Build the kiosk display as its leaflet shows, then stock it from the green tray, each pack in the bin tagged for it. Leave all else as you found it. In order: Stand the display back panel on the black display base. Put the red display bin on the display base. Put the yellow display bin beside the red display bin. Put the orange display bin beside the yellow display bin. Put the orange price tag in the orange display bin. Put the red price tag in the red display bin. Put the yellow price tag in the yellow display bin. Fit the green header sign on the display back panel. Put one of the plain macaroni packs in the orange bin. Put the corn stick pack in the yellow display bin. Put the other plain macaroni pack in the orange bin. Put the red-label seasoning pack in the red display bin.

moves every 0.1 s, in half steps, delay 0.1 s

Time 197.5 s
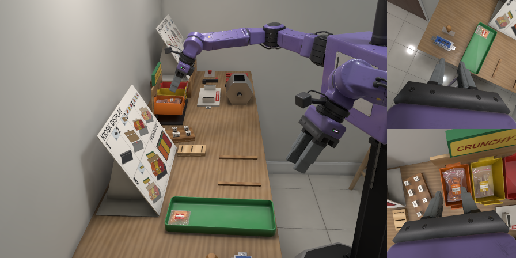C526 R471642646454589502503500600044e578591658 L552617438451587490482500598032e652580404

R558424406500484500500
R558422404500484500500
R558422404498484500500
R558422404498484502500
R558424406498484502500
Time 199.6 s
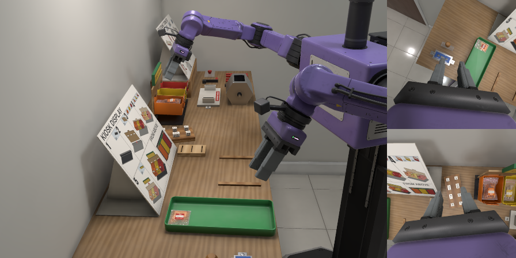C526 R465617607453588493485500599044e561590654 L527617431451587490482500598032e628580397

B526500500
hold
hold
hold
hold
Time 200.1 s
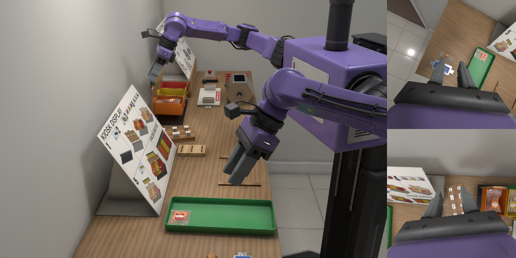C526 R454617604453588493485500599044e549589651 L515617428451587491482500598032e616580394

hold
R500510474500494500500
R511514447500486500500
R521524408502474498500
R524530378502466498500
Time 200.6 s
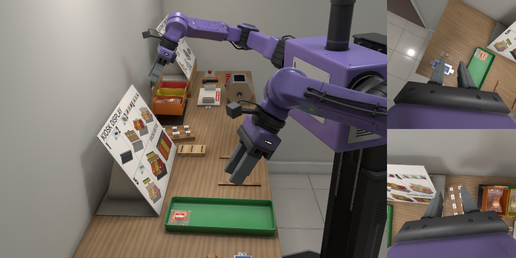C526 R455617601453588492483500599044e549589651 L516617428451587490482500598032e616580394

R525538358502460498500
R527542346500458498500
R532542345500456498500
R534542345500456498500
R534542345500456498500
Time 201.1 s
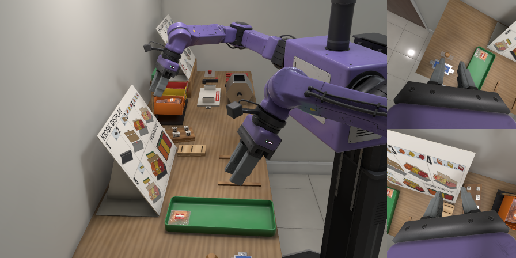C526 R460624576457589482460499592044e540587646 L516617428451587490481500598032e616580394

R534542345500456498500
R532542345500456498500e424494435
R532542345500456498500
R534542345500456498500
R534542345500456498500
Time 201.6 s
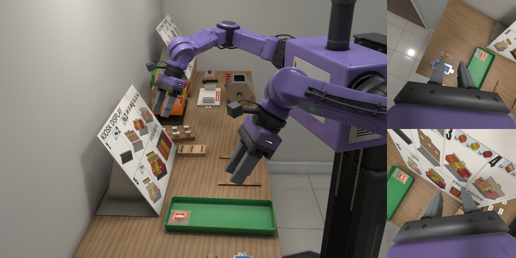C526 R466632547465590472436499577044e527584635 L516616428451587490481500598032e616580394

R534540345500456498500
R534540345500456498500
R532542345500456500500
R534542345500456500500
R531542347500456500500
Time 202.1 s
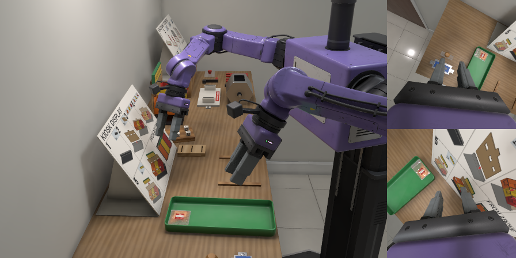C526 R472640518476590465417499556044e513584617 L516617428451587490481500598032e616580394

R533540347500456498500e459526370
R533540347500456498500e468530365
R533542347500456498500e478536365
R532548355500458500500
R528556369500462500500
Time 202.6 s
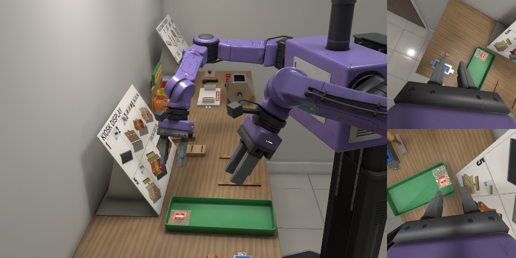C526 R478648490488591461405500530044e505588592 L516617428451587490481500598032e616580394

R520562406500472500500
R511562443
R504546476
hold
hold
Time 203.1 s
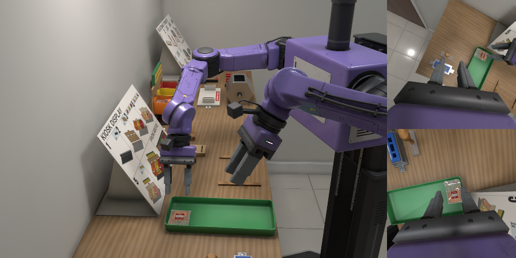C526 R482659472495592460401501513044e505595575 L516617428451587490481500598032e616580394

hold
hold
hold
R502516498500500500503
R504536499
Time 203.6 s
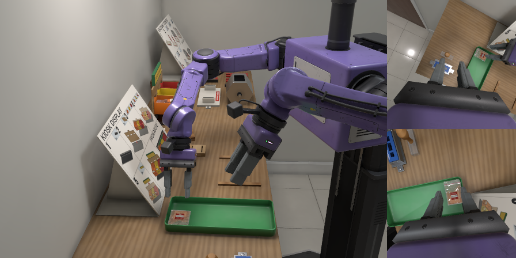C526 R482660472495591460401500512044e505596575 L516617428451587490482500598032e616580394

R505560497500498502500
R505574497
R504580499
R502576500
R502566500498500500500
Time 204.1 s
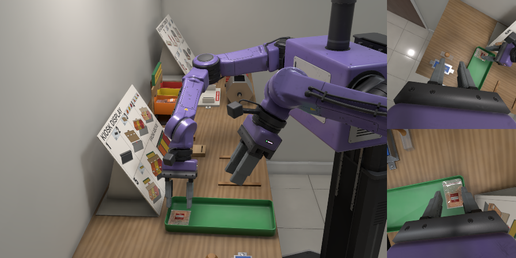C526 R483670472495591459401500512047e506601573 L516617428451587490481500598032e616580394

R500552500
R502534500
hold
hold
hold
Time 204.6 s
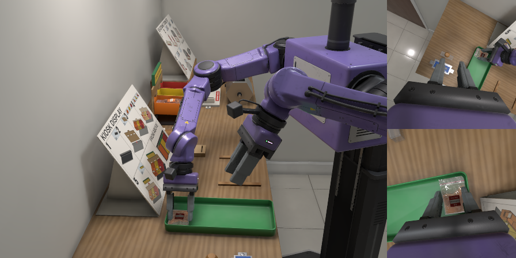C526 R483680472495591459401500512046e507606572 L516617428451587490482500598032e616580394

hold
R500502500500500500490
R500502500500500500490
R498502500500500500503
hold
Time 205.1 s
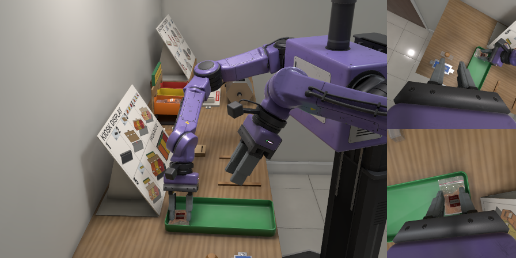C526 R483679472495591458401500512040e507606572 L516616428451587490482500598032e616580394

R500502500502500500490
R500502500502500500490
R500502500500500500494
R500502500500500500500
hold
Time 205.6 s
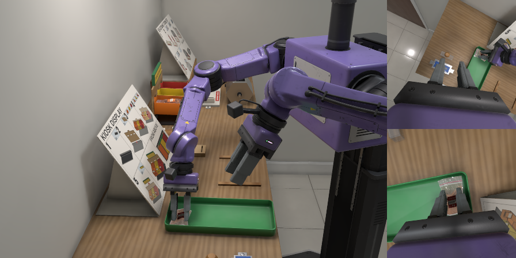C526 R483680472495591459401500512024e507606572 L516616428451587490482500598032e616580394

hold
R498502502500500500490
hold
R500502502500500500497
R500502500
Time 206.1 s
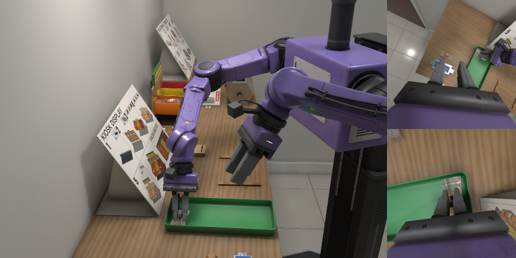C526 R483680472495591459401500512012e507606572 L516616428451587490482500598032e616580394

hold
hold
hold
R500502500500500500497
R500500500
R500498500500500500497
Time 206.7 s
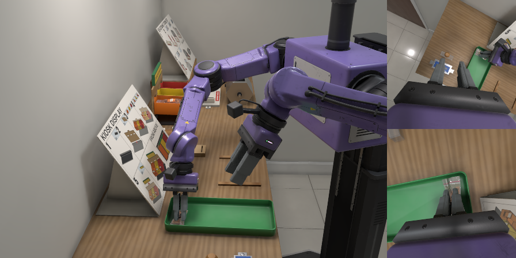C526 R483680472495591459401500512009e507606572 L516616428451587490482500598032e616580394

R500494500
R500482500500500500497
R500464500
R500440500
R499420504500502500500
